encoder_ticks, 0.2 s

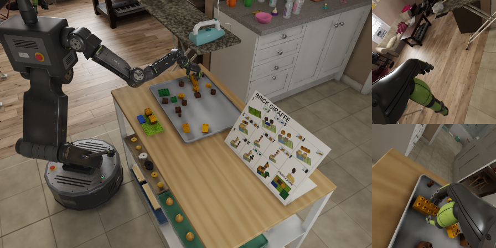R joints -2 51 27 72 25 -64 33, 358 -721 27, -1 -1 -100, 49 -87 0, 28, tips 15 25 125, 24 67 126, 6 68 126, -10 40 66, -21 39 60. L joints 74 59 -42 122 69 -102 50, 444 258 335, 0 0 -100, -100 0 0, 96, tips 15 12 123, 21 -106 124, 4 -106 125, -13 -107 122, -28 -104 102. Torso joints 441. Base. Camera -1135 -978 1070, 71 15 -69, 20 -98 0
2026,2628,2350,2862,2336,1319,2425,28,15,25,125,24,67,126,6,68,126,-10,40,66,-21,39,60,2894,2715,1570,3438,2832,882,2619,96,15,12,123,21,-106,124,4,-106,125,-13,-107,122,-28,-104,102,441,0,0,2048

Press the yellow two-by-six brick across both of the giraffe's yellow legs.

2027,2627,2349,2860,2336,1320,2425,13,16,42,120,23,61,123,6,63,123,-10,40,64,-21,39,58,2894,2714,1569,3437,2831,882,2619,96,15,12,123,21,-106,124,4,-106,125,-13,-107,122,-28,-104,102,441,0,0,2048
